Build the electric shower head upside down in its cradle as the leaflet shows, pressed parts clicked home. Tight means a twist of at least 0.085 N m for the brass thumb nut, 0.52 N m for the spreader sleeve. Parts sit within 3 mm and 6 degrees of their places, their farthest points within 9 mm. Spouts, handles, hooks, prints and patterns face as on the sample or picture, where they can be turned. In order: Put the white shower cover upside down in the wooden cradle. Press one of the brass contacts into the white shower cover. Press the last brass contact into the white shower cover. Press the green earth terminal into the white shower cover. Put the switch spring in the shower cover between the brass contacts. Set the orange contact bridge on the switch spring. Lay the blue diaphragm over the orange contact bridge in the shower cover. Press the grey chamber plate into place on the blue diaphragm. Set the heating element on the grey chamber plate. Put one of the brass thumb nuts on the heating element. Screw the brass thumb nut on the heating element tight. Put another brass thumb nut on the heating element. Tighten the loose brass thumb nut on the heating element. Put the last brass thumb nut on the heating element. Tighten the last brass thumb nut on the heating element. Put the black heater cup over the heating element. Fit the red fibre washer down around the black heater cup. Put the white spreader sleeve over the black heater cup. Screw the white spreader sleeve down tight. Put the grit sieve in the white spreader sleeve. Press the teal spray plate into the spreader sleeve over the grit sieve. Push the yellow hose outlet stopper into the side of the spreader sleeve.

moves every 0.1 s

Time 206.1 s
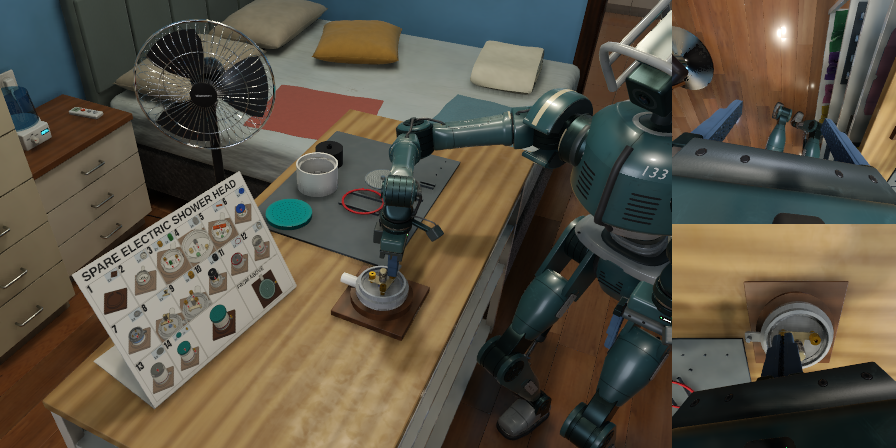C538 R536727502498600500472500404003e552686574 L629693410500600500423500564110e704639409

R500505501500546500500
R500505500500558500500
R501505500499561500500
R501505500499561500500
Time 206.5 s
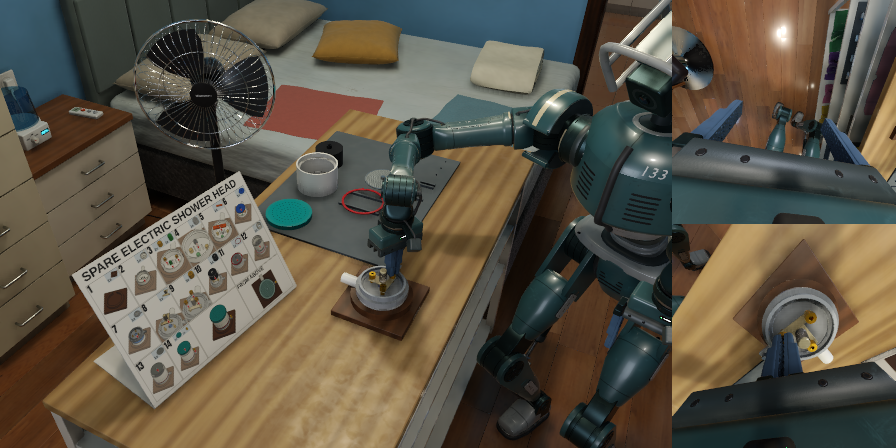C538 R536727503498600500411498455003e552686575 L629693410500600500423500564110e704640409

R501505499500561500500
R501505499500561499500
R501505499499561500500
R500505499499561500500
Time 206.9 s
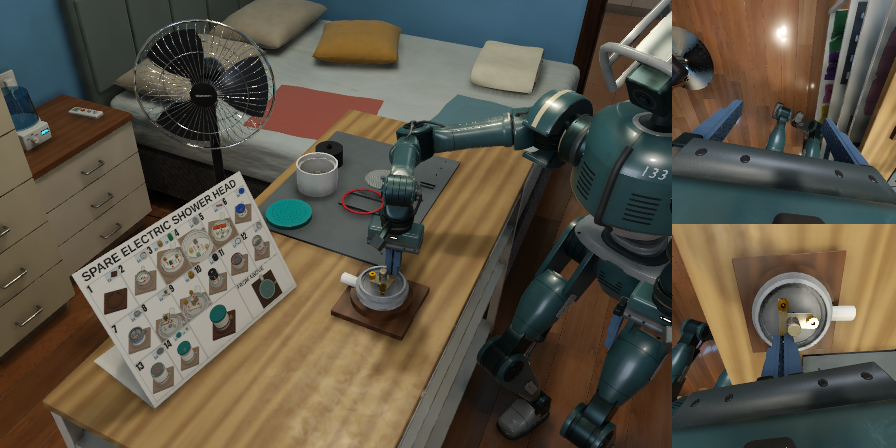C538 R536727503498600500408498540003e553688574 L629693410500600500423500564110e704640409

R500505499499561500500
R500505499500561500500
R501505499500560500500
R501505499499561500500
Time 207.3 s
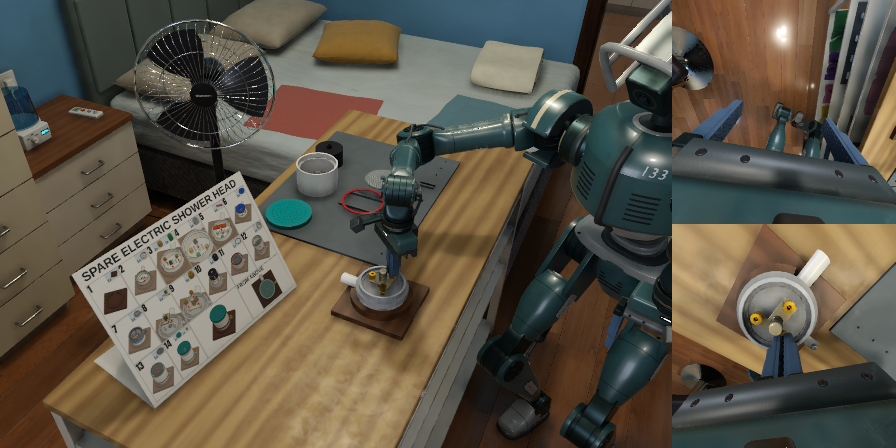C538 R536728503498600501462499592003e553690574 L629693410500600500423500564110e704640409

R500505499499561500500
R500505499499561499500e500498502
R500505499500562499500e499495500
R500505499500561500500e500500499
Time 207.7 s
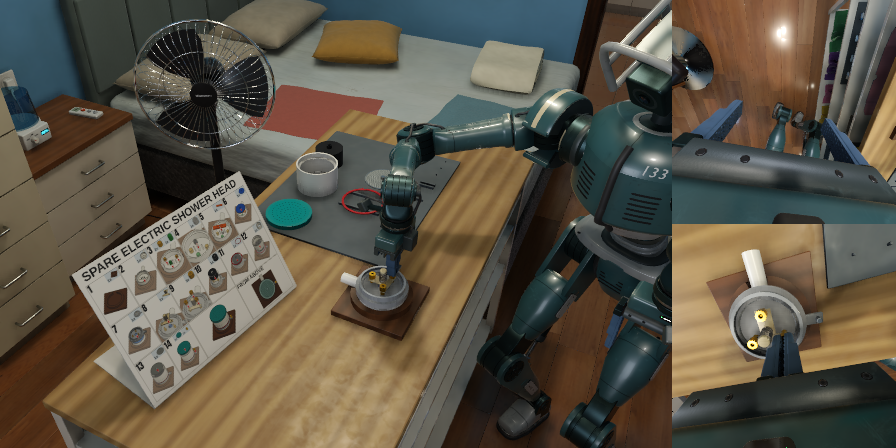C538 R536728503499600500557500582004e553689574 L629693410500600500423500564110e704639409

R501505499500561500500
R501505499499561500500
R501505499499557500500
R500505499500537500500
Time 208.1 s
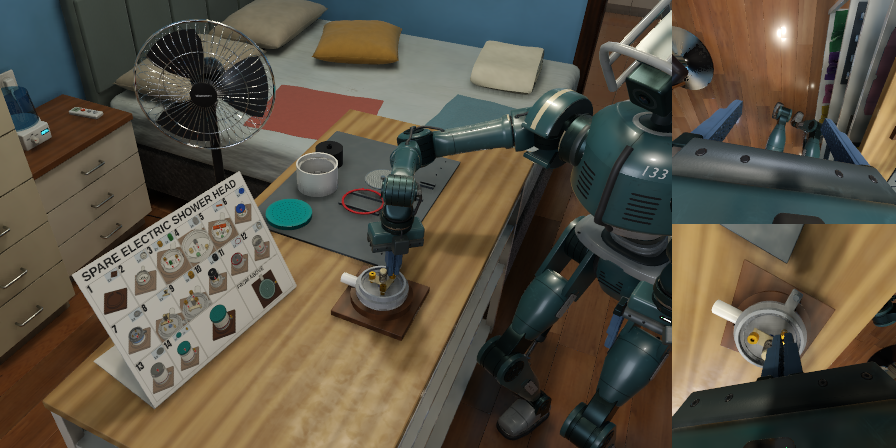C538 R536728503498600500599502515003e553691573 L629693410500600500423500564110e704639409

R500505499500515500500
hold
hold
R500501499
R500498499500496499500
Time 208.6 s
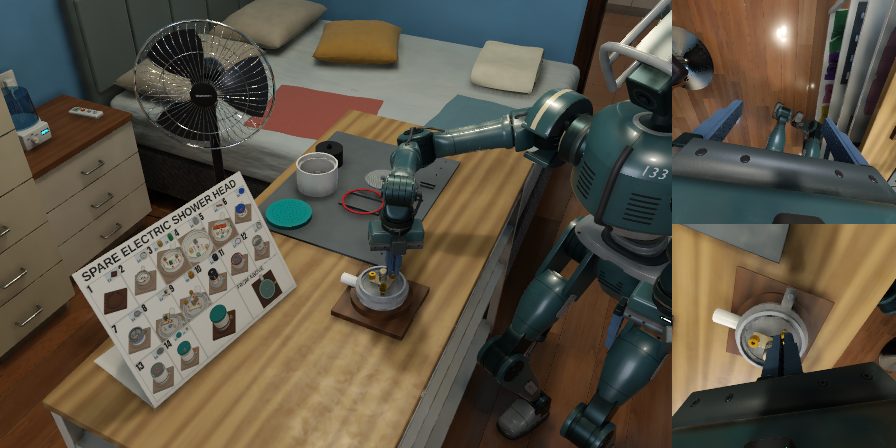C538 R536728503498600500600502509003e553692573 L629693410500600500423500564110e704640409

R500498499500475500500
R500498500500452500500
R500500500500442500500
R500500500500440500500
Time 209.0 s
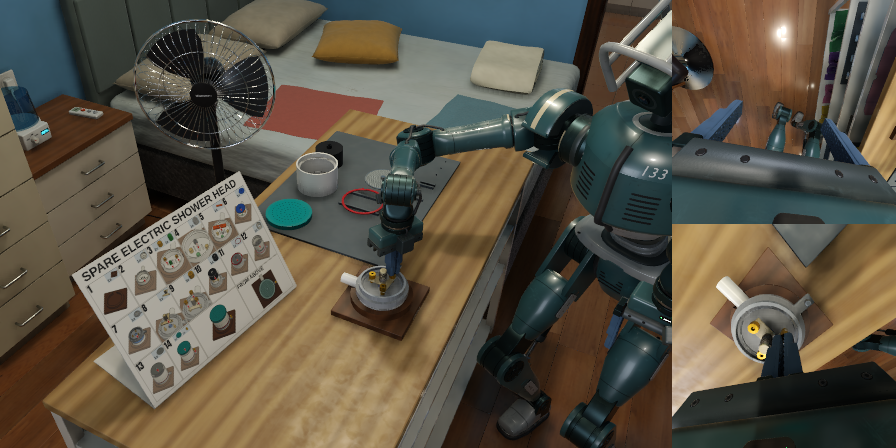C538 R536727502499600500579501562003e553690573 L629693410500600500423500564110e704639409

R500500500501439500500
R500500500501438500500
R500500500500438500500
R500500500500438500500
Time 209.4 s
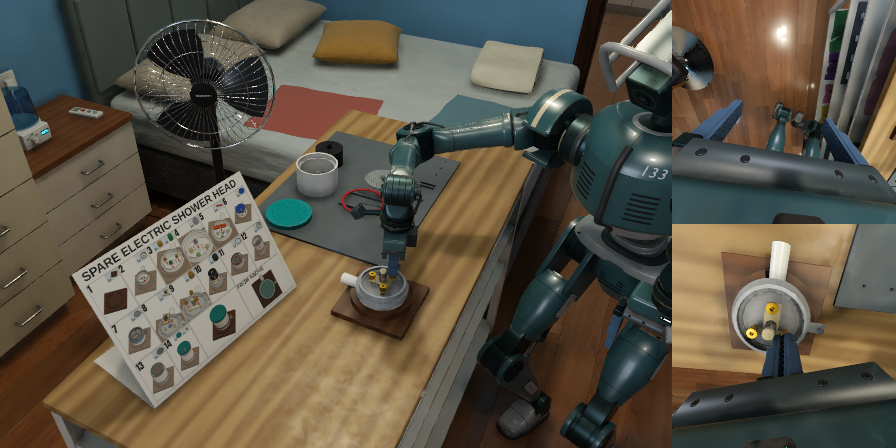C538 R536727502499600500501500600003e553688574 L629693410500600500423500564110e704639409

R500500500500439500500
R500500500501438500500
R500500500501438500500
R500500500500439500500
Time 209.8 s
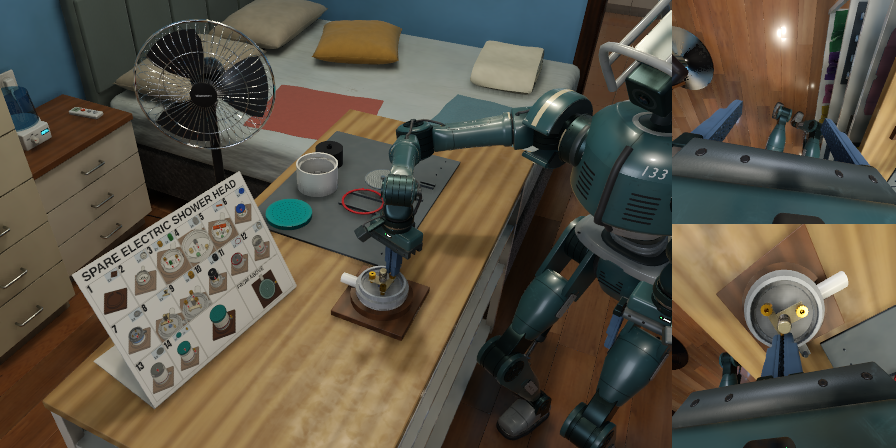C538 R536727502499600501423499564003e552686574 L629693410500600500423500564110e704639409

R500500500500439500500
R500500500500438500500
R500500500501438500500
R500500500501438500500
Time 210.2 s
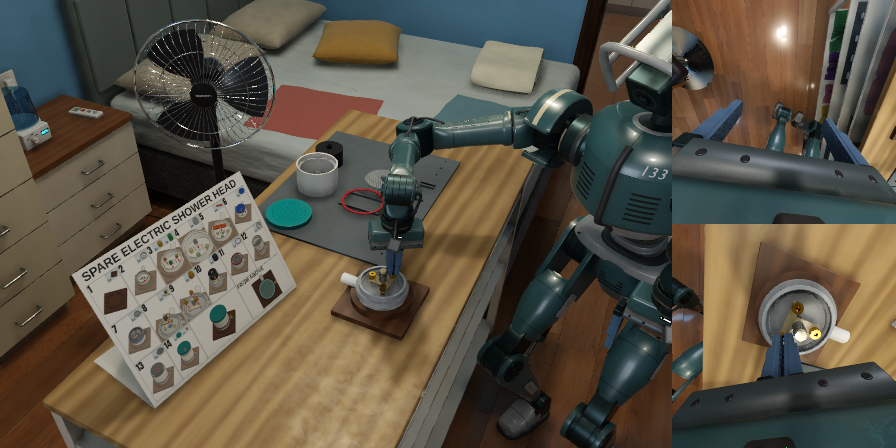C538 R536727502499600500402499480003e552685575 L629693410500600500423500564110e704639409

R500500500501438500500
R500500500500439500500
R500500500500439499500
R500500500501438499500
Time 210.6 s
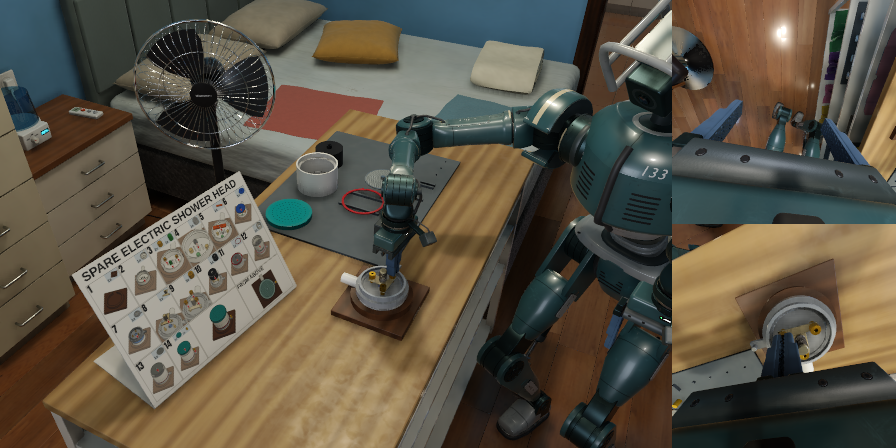C538 R536727502499600500455499411003e552684575 L629693410500600500423500564110e704639409

R500500500501439500500
R500500500500443500500
R500503500500463500500
R500506500500491500500
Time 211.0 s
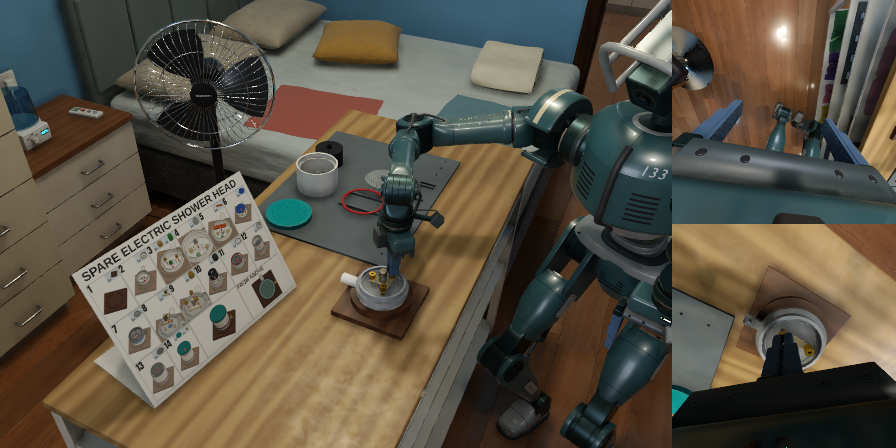C538 R536727502499600500528500404003e552683575 L629693410500600500423500564110e704639409

R500505500500523500500
R500504500500547500500
R500504500500559500500
R501504500500562500500
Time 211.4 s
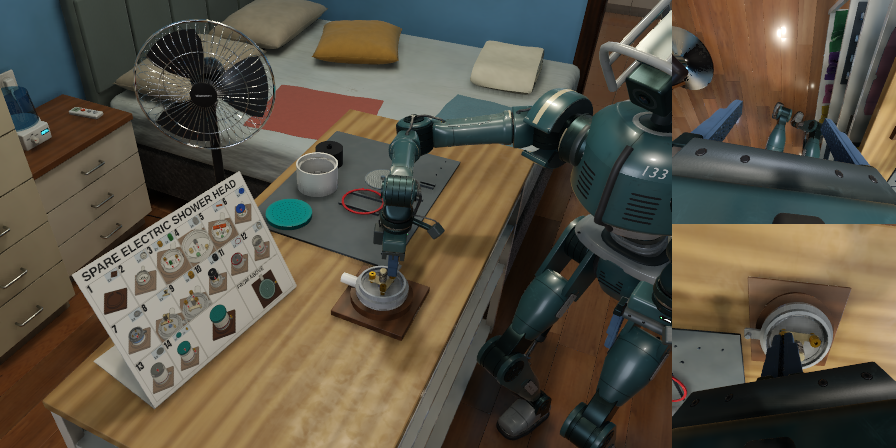C538 R536728502498600500475500403003e552684575 L629693410500600500423500564110e704639409

R501504500499563500500
R501504499499563500500
R501504499499563500500
R501504499499563500500
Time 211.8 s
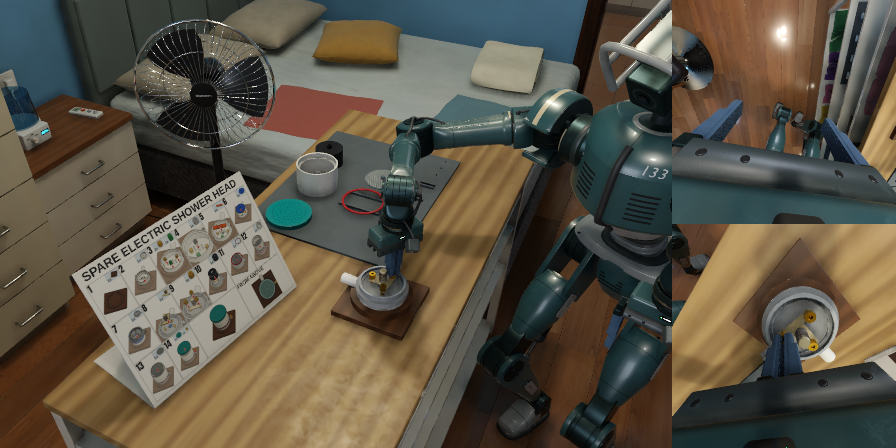C538 R536728503498600500409498459003e552686575 L629693410500600500423500564110e704639409

R500504500499563500500
R500504499500562499500e500501498
R500504499500563499500
R500504499499562500500
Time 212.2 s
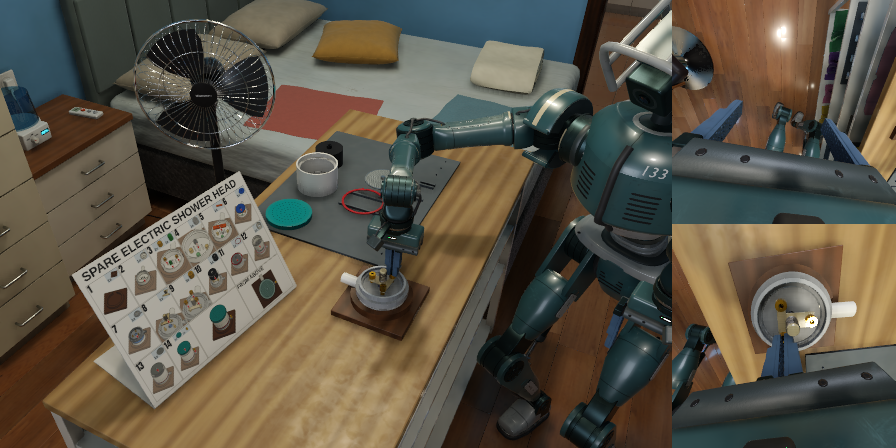C538 R536728503499600501411499546003e552686574 L629693410500600500423500564110e704639409

R501504500499562500500
R501504500500563500500
R501504499500562500500
R500504499500562500500
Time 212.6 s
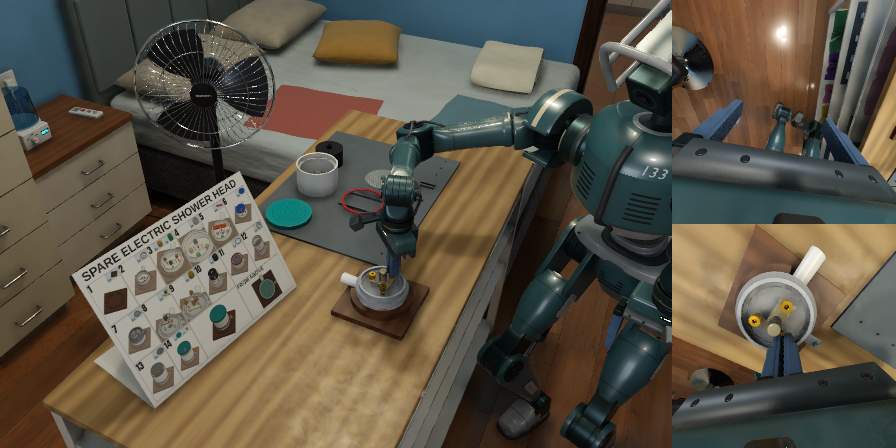C538 R536728502499600500480499598003e553688574 L629693410500600500423500564110e704639409

R500504500499563500500
R500504500499563500500
R500504499500563500500
R500504499500562500500
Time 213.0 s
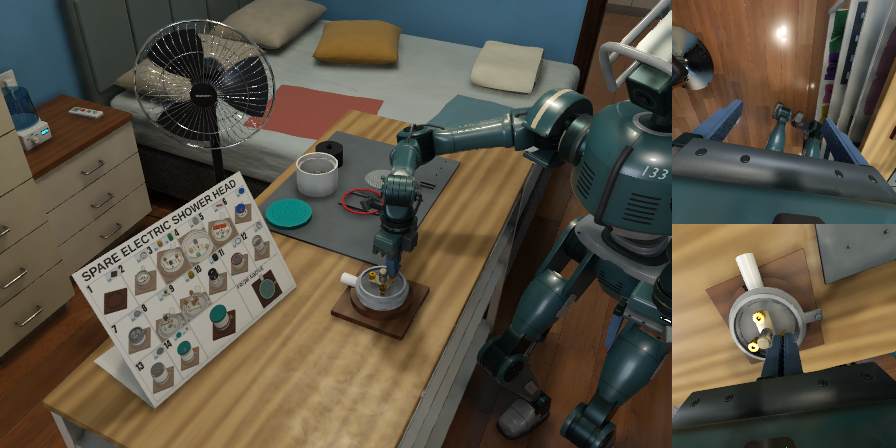C538 R536728503498600500564501577004e553690574 L629693410500600500423500564110e704639409

R501504499499563500500
R501504500499559500500
R500504500500538499500
R500504499500515499500
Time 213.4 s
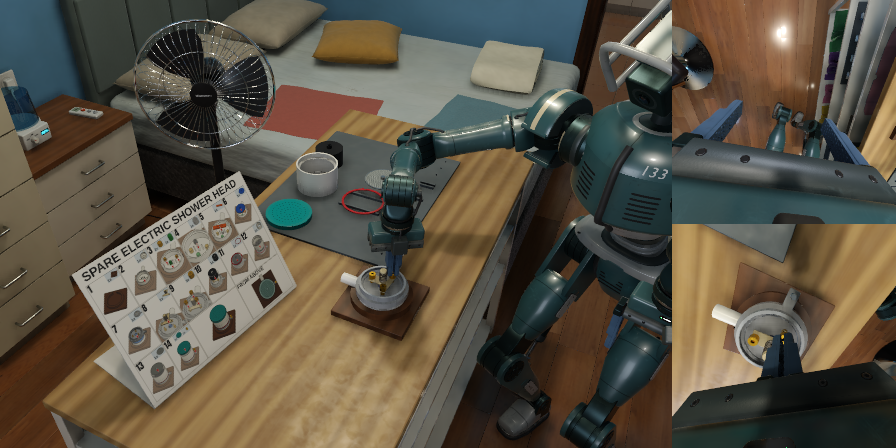C538 R536728503499600500599501512003e553692573 L629693410500600500423500564110e704639409

hold
R500504499500501500500
hold
R500501499
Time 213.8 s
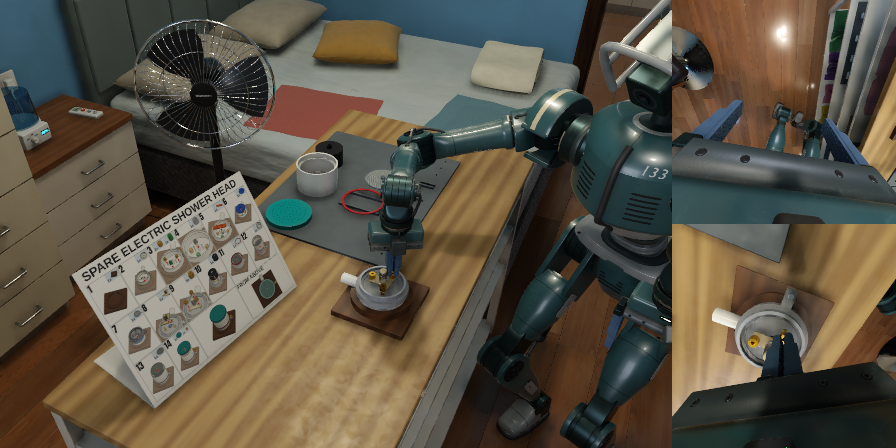C538 R536728503499600500600501510003e553692573 L629693410500600500423500564110e704639409

R500498500500497500500
R500498500500476500500
R500499500500453500500
R500500500500441500500
